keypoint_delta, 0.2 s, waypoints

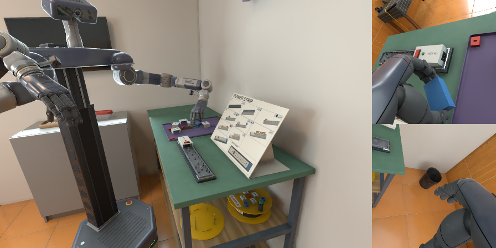R -377 141 520, 0 100 0, 94 0 -35, 96, tips 15 -12 123, 21 106 124, 4 106 125, -13 107 122, -28 104 102. L 44 363 1048, 0 100 1, 56 -1 83, 50, tips 15 -15 124, 24 -79 125, 6 -79 125, -10 -42 56, -22 -42 51. Base. Camera 454, -2 33 95, 100 6 0

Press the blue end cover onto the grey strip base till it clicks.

R500500500t500500500 L500498472485500492517500508t504458487i498522496m499520494r500500500l501501501 B500500500
